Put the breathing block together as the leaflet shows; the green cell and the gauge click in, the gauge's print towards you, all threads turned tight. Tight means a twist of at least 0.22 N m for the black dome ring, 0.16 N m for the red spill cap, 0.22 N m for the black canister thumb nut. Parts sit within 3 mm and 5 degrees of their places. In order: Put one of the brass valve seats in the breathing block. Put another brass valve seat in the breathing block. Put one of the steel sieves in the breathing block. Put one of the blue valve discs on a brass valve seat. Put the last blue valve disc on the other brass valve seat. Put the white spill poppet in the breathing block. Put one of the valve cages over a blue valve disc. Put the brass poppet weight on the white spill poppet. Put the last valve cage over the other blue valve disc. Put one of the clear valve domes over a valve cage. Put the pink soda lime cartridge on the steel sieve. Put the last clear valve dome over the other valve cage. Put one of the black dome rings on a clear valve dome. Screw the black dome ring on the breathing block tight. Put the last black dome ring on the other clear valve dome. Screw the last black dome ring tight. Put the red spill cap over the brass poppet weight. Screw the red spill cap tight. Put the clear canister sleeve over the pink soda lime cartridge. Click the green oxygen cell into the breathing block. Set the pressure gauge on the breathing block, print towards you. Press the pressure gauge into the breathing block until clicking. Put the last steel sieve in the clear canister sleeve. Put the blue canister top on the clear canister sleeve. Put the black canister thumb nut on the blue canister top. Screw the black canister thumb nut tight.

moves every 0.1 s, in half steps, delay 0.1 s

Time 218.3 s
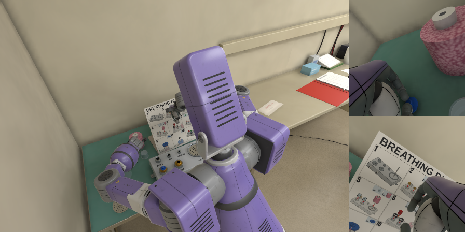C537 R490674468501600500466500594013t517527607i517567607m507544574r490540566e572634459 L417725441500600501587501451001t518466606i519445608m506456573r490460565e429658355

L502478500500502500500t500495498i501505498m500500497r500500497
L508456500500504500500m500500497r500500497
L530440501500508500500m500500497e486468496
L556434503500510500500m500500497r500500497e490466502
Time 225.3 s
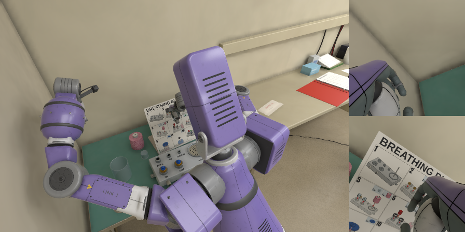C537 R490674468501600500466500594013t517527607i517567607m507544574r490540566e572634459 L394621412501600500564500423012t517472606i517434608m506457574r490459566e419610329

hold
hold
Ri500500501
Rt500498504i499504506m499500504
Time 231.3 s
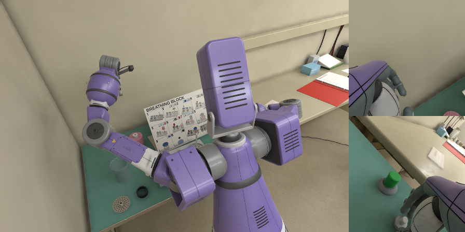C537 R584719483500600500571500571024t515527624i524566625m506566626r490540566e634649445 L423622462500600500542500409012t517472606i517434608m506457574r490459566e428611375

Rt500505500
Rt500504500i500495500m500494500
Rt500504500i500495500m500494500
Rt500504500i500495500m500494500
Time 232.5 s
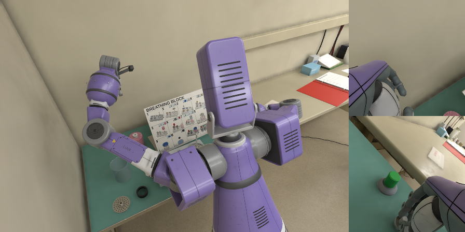C537 R584719483500600500571500571003t515537624i524557625m507554625r490540563e635648445 L423622462500600500542500409012t517472606i517434608m506457574r490459566e428611375

R492458498500486500500r500500497
R472446495500476500500i498494498r500500497
R448448489498468500500
R424460486500464500500t501510497r500501497
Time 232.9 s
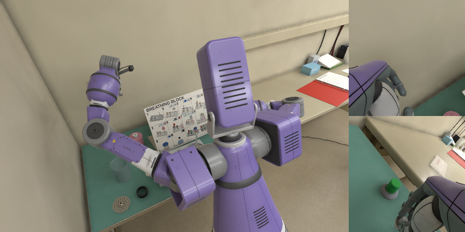C537 R580711482500600500561500579002t515537624i524557625m506553625r490540559e636645444 L423622462500600500542500409012t517472606i517434608m506457574r490459566e428611375

R412478482500462500500
R408488482500462500500e453508535
R408488482500462500500r500501499e449504537
R408488482500462500500
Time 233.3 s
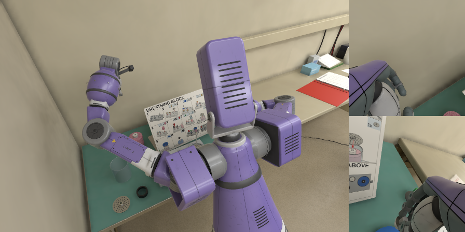C537 R562706479500600500538500592002t515537624i524557625m506553625r490541557e629646450 L423622462500600500542500409012t517472606i517434608m506457574r490459566e428611375

R408490480498462500500
R408488478500462502500r500501500
R412490478500464502500
R409490474500462502500e440500525
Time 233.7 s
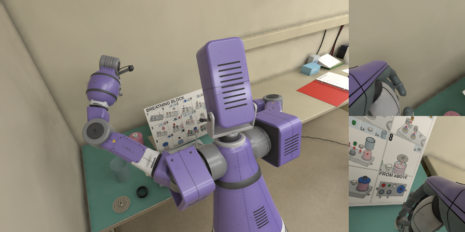C537 R544704474500600500512500599002t515537624i524557625m506553625r490543556e617648456 L423622462500600500542500409012t517472606i517434608m506457574r490459566e428611375

R411488474500462500500e438496523
R411488470500462500500e438496519
R411488466500462502500e438498517
R413490464500462502500
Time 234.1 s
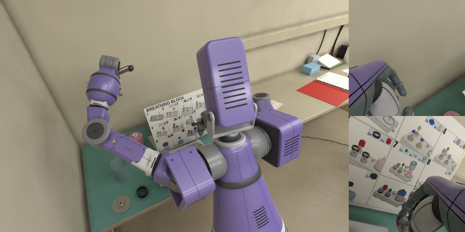C537 R525701468501600500486500599002t515537624i524557625m506553625r490543556e604648461 L423621462500600500542500409012t517472606i517434608m506457574r490459566e428611375

R417490460498462500500
R417486460500464500500
R419488456500464500500e438492507
R419490452500462502500
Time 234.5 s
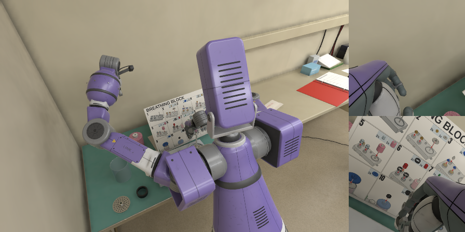C537 R508699460501600500460500592002t515537624i524557625m506553625r490543556e591648463 L423622462500600500542500409012t517472606i517434608m506457574r490459566e428611375

R421488450500462502500
R425490449500462500500
R423488446500462500500e438492497
R425488445498462502500e438490493
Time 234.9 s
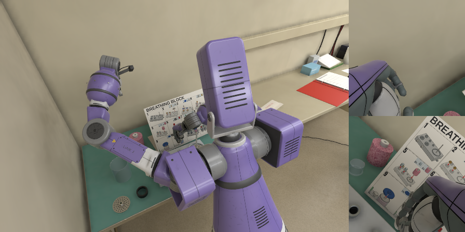C537 R492697450501600500437500578002t515537624i524557625m506553625r490543556e578647464 L423622462500600500542500409012t517472606i517434608m506457574r490459566e428611375

R425488443498462502500e438490491
R427490443500464500500i499493498m500497499e440494489
R425488441500462500500e436494485
R427488443500462502500e440494481
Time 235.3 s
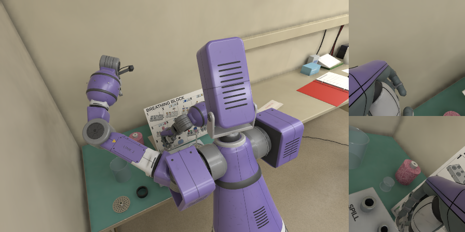C537 R477695438501600500419501558002t515537624i524557625m506553625r490543556e564645462 L423622462500600500542500409012t517472606i517434608m506457574r490459566e428611375

R431492447500464502500e444494481
R447506461500470502500
R467522475498478500500
R486518488498488500500
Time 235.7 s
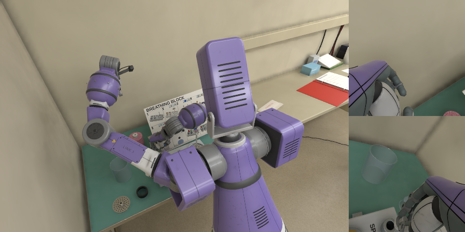C537 R464695428501600500407500537002t515537624i524556626m506553625r490543556e553644458 L422622462500600500542500409012t517472606i517434608m506457574r490459566e428611375

R496508498500496502500
hold
hold
R502512502500500504500
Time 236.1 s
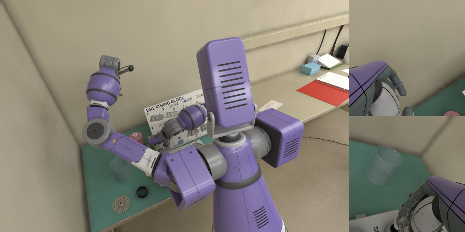C537 R463696427500600500406500534002t515537624i524556626m506553625r490543556e552646457 L423622462500600500542500409012t517472606i517434608m506457574r490459566e428611375

R502522504502500506500
R504530506502500508500
R502530504502500506500
R502530502
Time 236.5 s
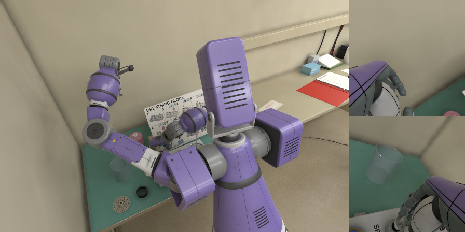C537 R463701428496600501406496534002t515537624i524556626m506553625r490543556e554649457 L423622462500600500542500409012t517472606i517434608m506457574r490459566e428611375

R500528500
R500516500
R500506500
hold
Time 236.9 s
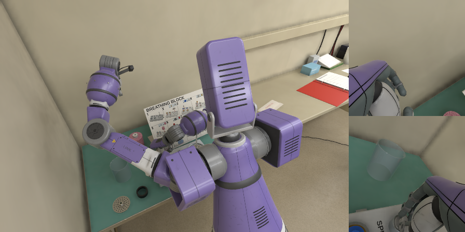C537 R463705428495600502406495534002t515537624i524556625m506553625r490543556e555652457 L423622462500600500542500409012t517472606i517434608m506457574r490459566e428611375

hold
Rt500505498i499496498m500498499
Rt500501500i500500501m500499500
Rt500499500i500501500m500501500
Rt500498500i500502500m500502500
Rt500498500i500502499m500503500
Rt500497500i500503500m500503500
Rt500492500i500508500m500513500r500499504
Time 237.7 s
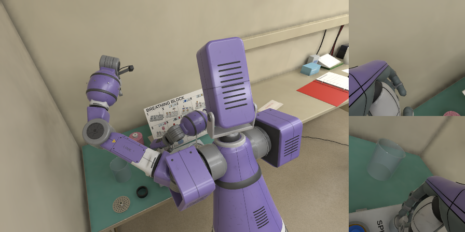C537 R464705428495600502406495534007t515535624i524559625m506555625r490543556e555653457 L423622462500600500542500409012t517472606i517434608m506457574r490459566e428611375

Rt500494500m500514500r500499505
Rm500511500r500499505
Rm500502500r500499505
R500488500i499500500m500498500r500499505
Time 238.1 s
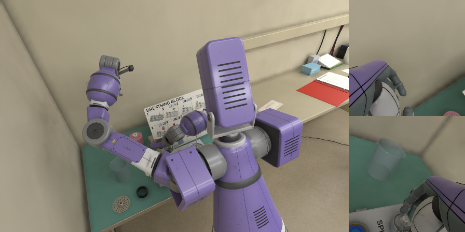C537 R464705428495600502406495534024t515528624i524566626m506569625r490541562e555653457 L423622462500600500542500409012t517472606i517434608m506457574r490459566e428611375

R500468500e498474504
R506444510500494500500t500494500i500505500m500504500
R521430526500484500500t500488500i500511500m500511500
R541444547500476498500t500488500i500511500m500511500
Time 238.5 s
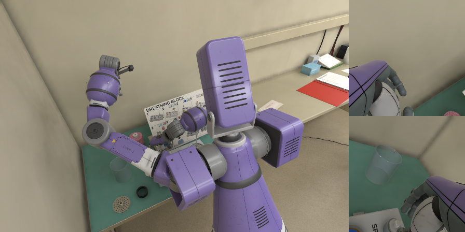C537 R464697429495600502405495532029t515525624i524569626m506569625r490541566e555648458 L422621462500600500542500409012t517472606i517434608m506457574r490459566e428611375

R559472567500470500500
R572498581500466500500
R576508585498466498500
R576510587500466498500e594484510
